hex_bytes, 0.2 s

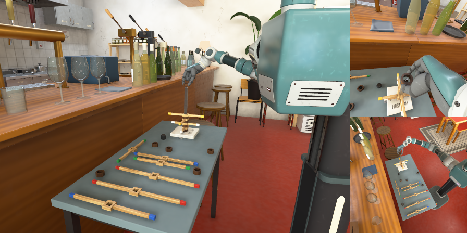R 70 163 1286, -33 91 -26, -65 -2 76, 19, tips 16 24 124, 15 70 125, 7 45 64, -10 42 57, -22 41 52. Base. Camera 1215, 0 28 96, 100 -1 0

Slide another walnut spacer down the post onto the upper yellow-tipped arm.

7A28008C0800800800F6D800800800800800800800800800800800800800800800800800800
